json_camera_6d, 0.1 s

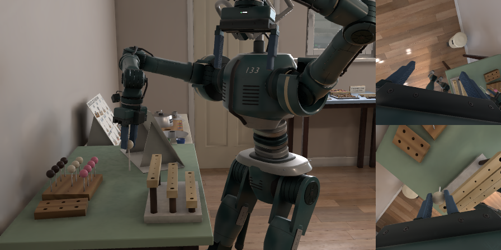R -189 61 1315, -11 97 24, 54 -14 83, 28. L 122 -134 910, -9 100 2, -88 -9 46, 110. Base. Camera 567, -2 -98 -21
{"right": {"position": [-0.189, 0.061, 1.315], "rotation": [-0.837, -0.217, 0.502, 0.536, -0.142, 0.832], "gripper": 0.028}, "left": {"position": [0.122, -0.134, 0.910], "rotation": [-0.458, -0.022, -0.889, -0.884, -0.091, 0.458], "gripper": 0.110}, "base": [0.000, 0.000, 0.000]}

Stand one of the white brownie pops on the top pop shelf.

{"right": {"position": [-0.138, 0.050, 1.307], "rotation": [-0.761, -0.228, 0.607, 0.642, -0.128, 0.756], "gripper": 0.027}, "left": {"position": [0.122, -0.135, 0.910], "rotation": [-0.458, -0.022, -0.889, -0.884, -0.092, 0.458], "gripper": 0.110}, "base": [0.000, 0.000, 0.000]}
